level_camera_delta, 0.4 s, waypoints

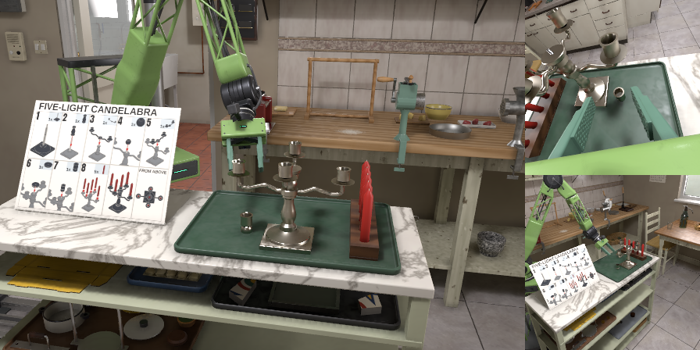R -35 367 1051, 8 61 -79, -100 6 -6, 60. Base. Camera 511, 0 34 94, 100 -1 0

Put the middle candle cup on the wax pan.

R500560474490494506500 B500500500
